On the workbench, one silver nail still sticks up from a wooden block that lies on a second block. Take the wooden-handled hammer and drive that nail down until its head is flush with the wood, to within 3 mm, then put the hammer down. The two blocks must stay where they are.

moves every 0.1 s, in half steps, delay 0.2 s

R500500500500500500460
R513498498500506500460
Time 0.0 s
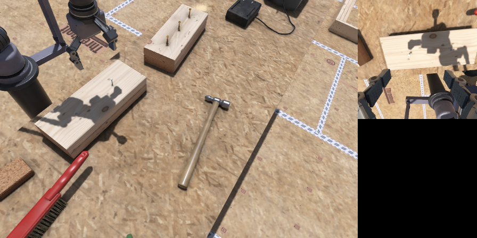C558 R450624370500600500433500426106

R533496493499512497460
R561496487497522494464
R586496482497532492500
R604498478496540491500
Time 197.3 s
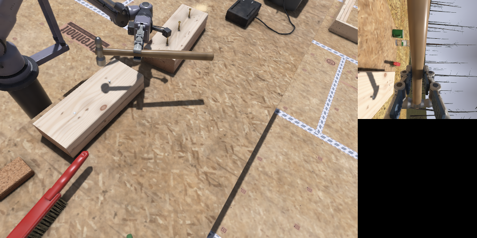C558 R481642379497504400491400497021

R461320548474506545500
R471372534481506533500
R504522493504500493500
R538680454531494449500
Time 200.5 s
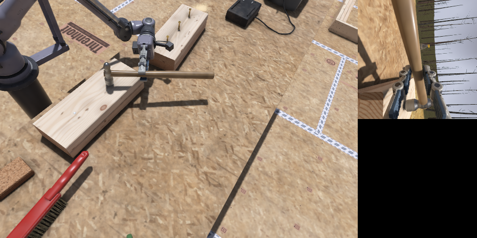C558 R482644378496503400491400497023

R484434517489502517500
R522602475518498471500
R543710448536494440500
R512566481509498482500
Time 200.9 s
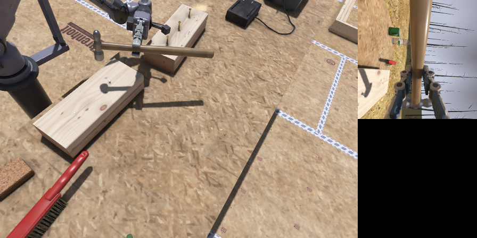C558 R480633381496499400499400501021

R470360536479504541500
R464326547474506545500
hold
R518586478513498475500
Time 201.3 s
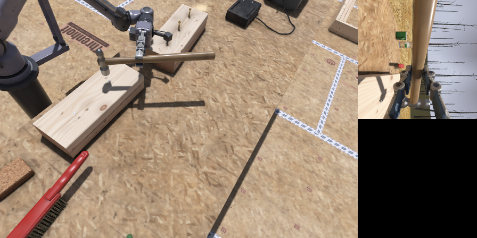C558 R478625383495493400508401506022

R542716445537492438500
R528616463524494458500
R496422507497500505500
R489376521491500518500
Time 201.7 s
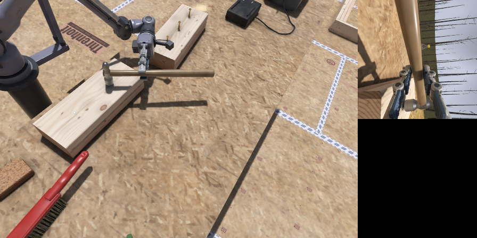C558 R483647377498508400484402493028

R493438510495500509500
hold
hold
R481458515484504521500
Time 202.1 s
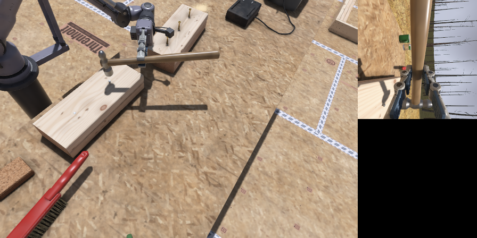C558 R481631379498504400492400496021

R466446521475506534500
R495574488504500493500
R530698451531496449500
R512568481509500482500
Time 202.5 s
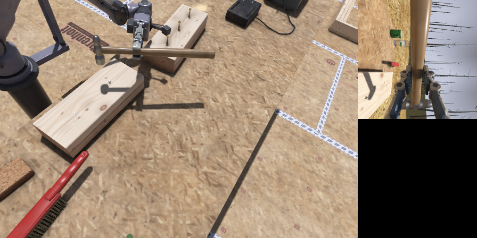C558 R478627382496494400503400506021

R472362535477506540500
R466328548472506544500
hold
R519590476516496474500
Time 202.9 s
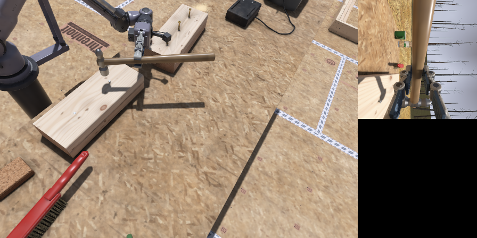C558 R477624382495492400507401508021

R543716444537492438500
R517590475514498473500
R473374533480506537500
R464322551472506549500
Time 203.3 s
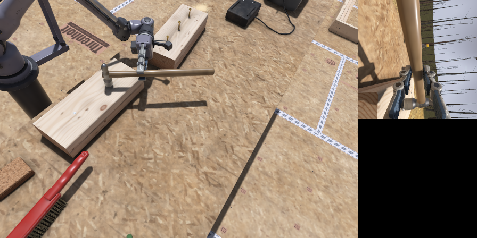C558 R481645377497503400487401497023

R480406526484504526500
R515570481511498479500
R540712444536492440500
R520612470519496469500
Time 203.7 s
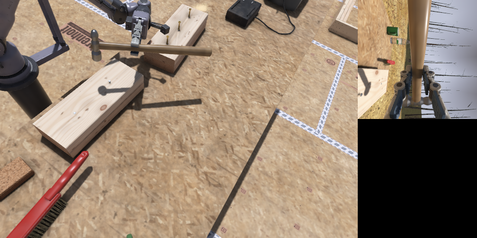C558 R478630381495496400501400504021

R475386530482506534500
R464320551472506549500
R477392531482504529500
R510554485509498487500
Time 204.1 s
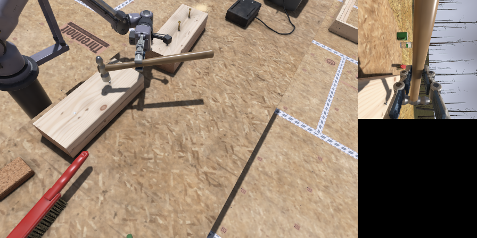C558 R477626382495493400505400507022

R540704446536492444500
R525630466521496464500
R480404526483504527500
R463318548470506549500
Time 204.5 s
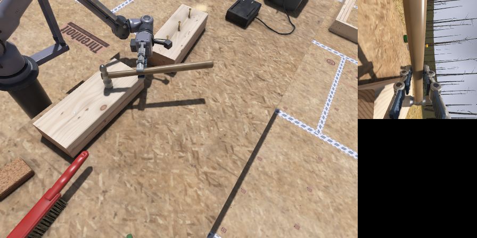C558 R482646377497505400486401496025

R475384530481506533500
R507538490506500489500
R539694451534492443500
R528646460524496458500
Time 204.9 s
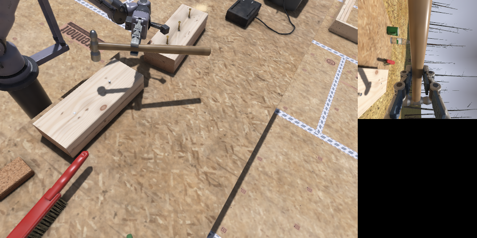C558 R477623383495491401508401508021

R484426518486504522500
R462320550473506547500
R475372534481504533500
R505520494503500495500
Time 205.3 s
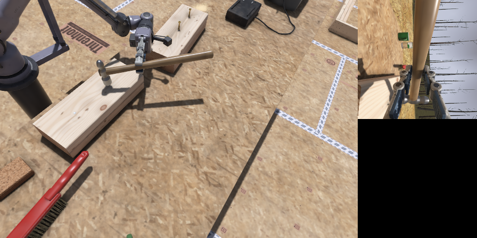C558 R477627382495493400504400507022

R536680453531494449500
R529664457529494454500
R489450512490502515500
R463326548474506545500
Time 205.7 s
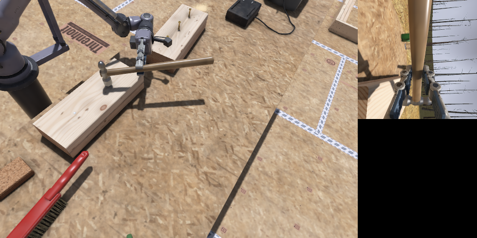C558 R482646377497503400487401497025

R472364537481506533500
R501502498501500498500
R534664457529494454500
R534678452531494449500
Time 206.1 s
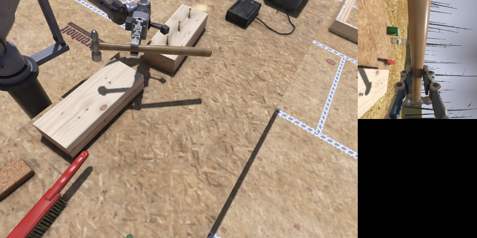C558 R477626382495493400505400507021

R495474506496502507500
R466330548476508546500
R470352541478506538500
R495484504499500502500
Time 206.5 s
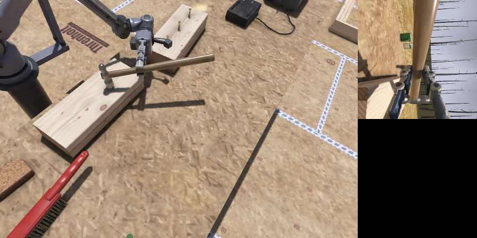C558 R479634380496497400498400503022

R529648461528494456500
R537688452532494447500
R500498500497502501500
R465332545473506547500
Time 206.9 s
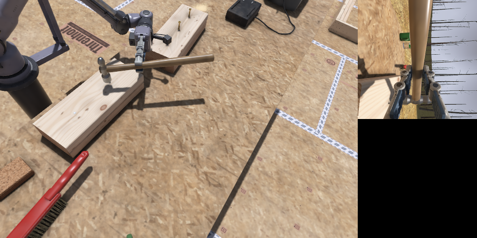C558 R482646377497504400486401496025

R469344542477504540500
R493468510496502507500
R525632466522496462500
R537698447534494443500
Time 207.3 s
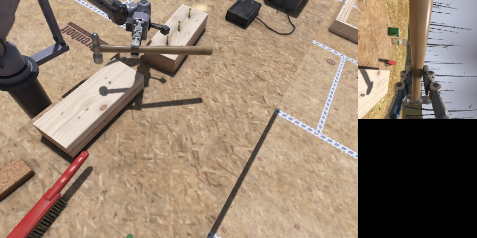C558 R477625383495493400506400507021

R504522493503500495500
R468340544474506545500
R467336546475506543500
R489452512493502512500
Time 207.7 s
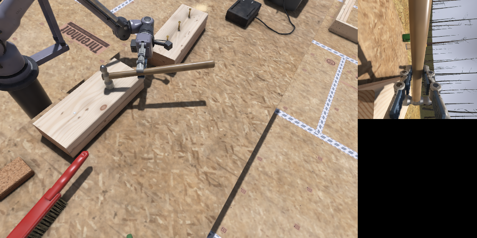C558 R478631381496495400501400505022

R523618469520496466500
R540704446535494442500
R508542489506500489500
R469350542479508545500
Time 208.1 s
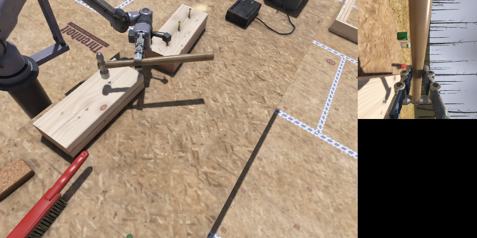C558 R482646377498503400485401497024

R466334548477506544500
R486436518492502516500
R521602473518496471500
R540712444536494440500
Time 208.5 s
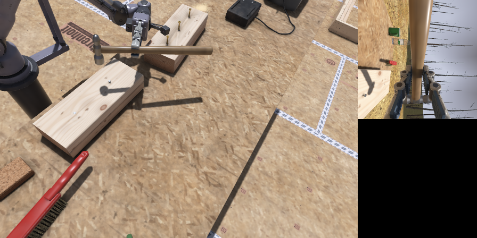C558 R477624383495492400507401508021

R512566481509500482500
R469360538479508543500
R466328548476506546500
hold
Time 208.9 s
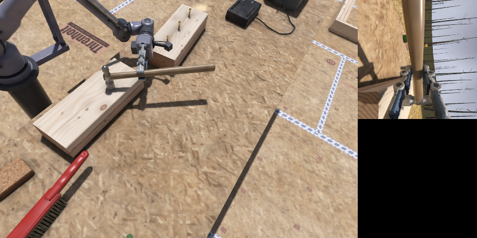C558 R479633381496496400498400504022

R517586477515498476500
R541716443539494439500
R528614463526496459500
R495424509503500506500
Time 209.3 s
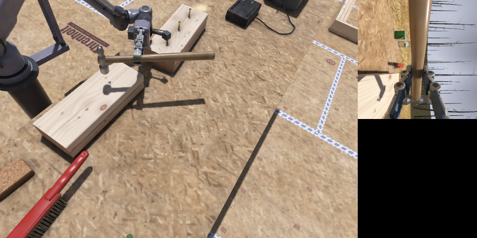C558 R480638379496501400492400500021

R488378523496502516500
R490438511
R499486502499500502500
hold
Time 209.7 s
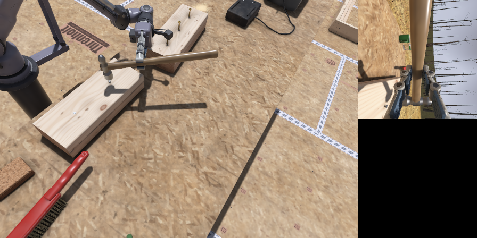C558 R481632379497503400490401497021

R499496502498500504500
R490464515489504521500
R477432531479506541500
R492544507497502505500
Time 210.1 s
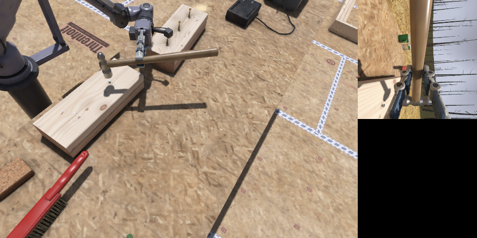C558 R480631379497502400492400498021

R518700466528496451500
R511612474516498470500
R484386521484506535500
R479316541474506550500
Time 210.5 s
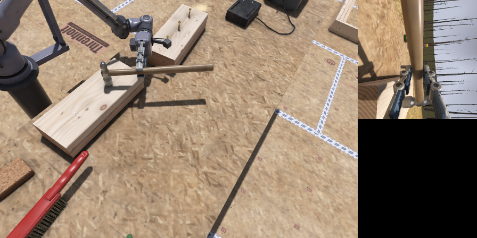C558 R480646378497504400488401496025

R486394522485504528500
R507558488508498484500
R525712457533494441500
R515632472520496463500
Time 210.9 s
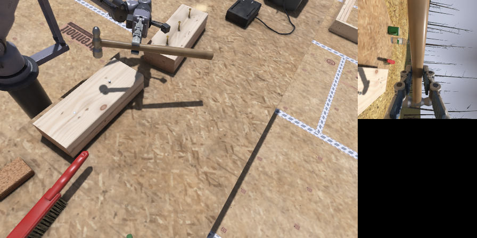C558 R477623383495493400509401507021

R488402519483504527500
R479314541471506550500
R483380525482504534500
R503538490506498489500
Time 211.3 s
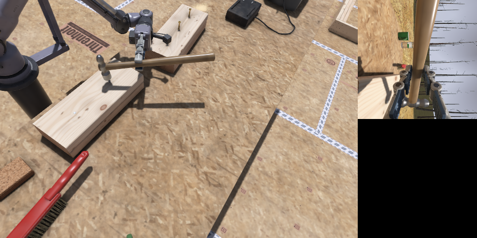C558 R478626383495494400506400506022

R524700458532494444500
R517652468
R490420515486502522500
R477316540476508546500
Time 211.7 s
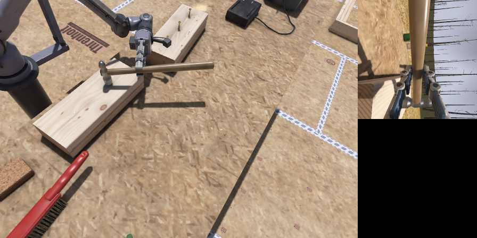C558 R481646378498504400488401497026

R482370529482506534500
R503522495504500493500
R522684462530494448500
R519668465527494453500
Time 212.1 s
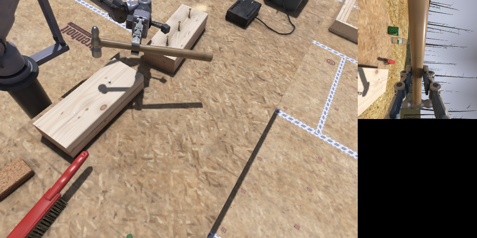C558 R478627383495495400506400505021

R493450510491502513500
R478320538476506546500
R481356531480506534500
R501502498499500497500
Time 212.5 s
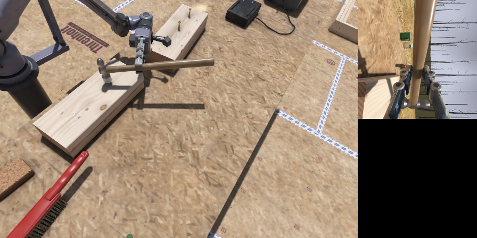C558 R478633381496497400501400503023

R520670466526494450500
R520682463529494450500
R495476504495502509500
R479326536479508545500
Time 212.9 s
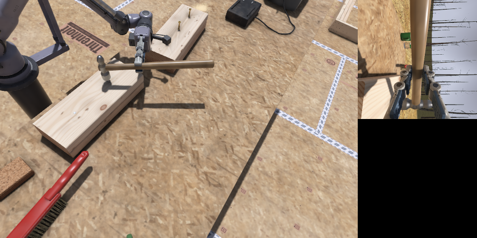C558 R480646378498503400488401497026

R483350532481506535500
R498484504499502502500
R519652469523494456500
R521692459531494446500
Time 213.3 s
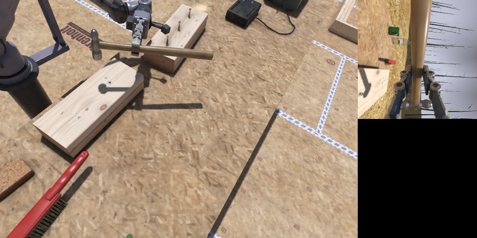C558 R477625383495494400507400505022

R499500497499500502500
R480332537478508547500
R481340535478506538500
R495466506496502507500
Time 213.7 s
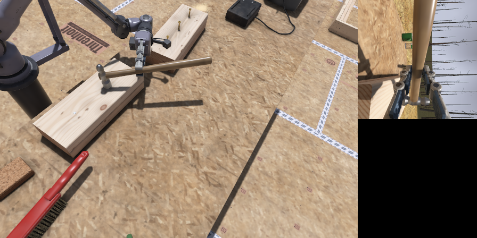C558 R478630382496495400504400504022

R515636472520496461500
R524704458532494444500
R503524495503500495500
R480334534478506547500
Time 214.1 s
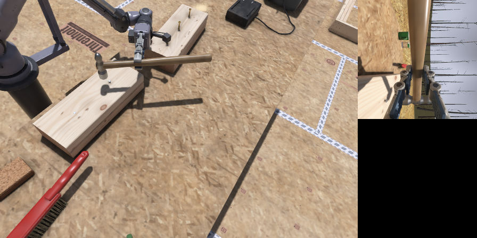C558 R480646378498504400487401496025

R480336534478506543500
R494452508493502512500
R515620476519496465500
R524712458533492441500
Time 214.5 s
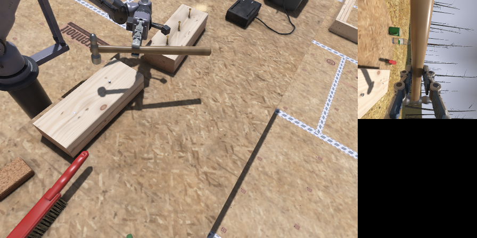C558 R477623383495492400510401507022

R504550488507498488500
R479344532480508546500
R479326536478508547500
R492436511492504519500
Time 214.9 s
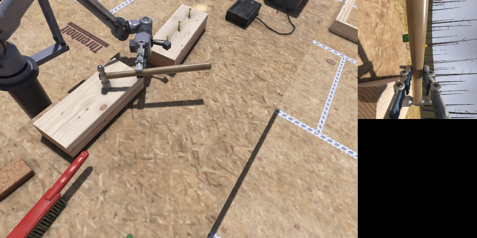C558 R478631381496496400501400504022

R514606478516496470500
R525718457534492439500
R506572485509498482500
R481354531479508545500
